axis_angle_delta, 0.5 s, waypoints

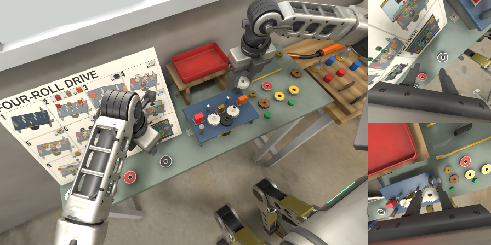R 469 -70 147, 0 -1 -100, -21 -98 1, 39. L 447 282 112, 1 0 -100, -92 -39 -1, 49. Camera 211 267 624, 42 -20 -89, -51 -86 -4

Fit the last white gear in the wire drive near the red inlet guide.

right position: 0.0 4.7 -3.0; rotation: 0.04 -0.01 1.00 6.7; gripper: 2.9
left position: 0.9 12.2 -3.2; rotation: 0.01 0.00 1.00 6.1; gripper: 5.2
